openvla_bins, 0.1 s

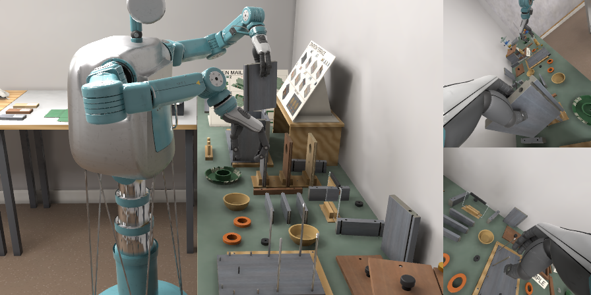R 71 19 1296, -1 93 36, 98 8 -16, 35, tips 15 21 125, 22 72 125, 4 72 125. L 147 -279 1786, 3 93 36, -35 -33 87, 13, tips 16 -34 124, 21 -62 125, 4 -61 126. Base. Camera 788, 2 -93 -36

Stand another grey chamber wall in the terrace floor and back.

128 128 128 128 128 128 94 128 128 128 128 128 128 128 128 128 128 128 128 128 128 128 1 128 128 128 128 128 128 128 128 128 126 150 135
